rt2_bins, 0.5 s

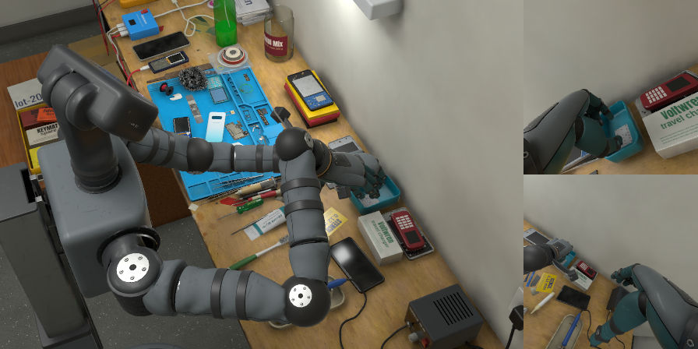R 472 -98 1071, 0 0 -100, 100 0 0, 96, tips 15 -12 123, 21 106 124, 4 106 125, -13 107 122, -28 104 102. L 658 64 812, 26 -3 -96, -96 -4 -26, 19, tips 15 -23 124, 15 -70 125, 7 -44 74, -10 -40 66, -22 -39 60. Camera 28 -828 2121, 24 60 -76, 92 -38 -1

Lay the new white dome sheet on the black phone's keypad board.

0 128 128 128 128 128 128 0 128 128 128 128 128 128 128 128 128 128 128 128 128 128 128 95 147 164 113 130 178 222 128 126 128 128 130 128 128 128 128 128 128 128 128 128 129
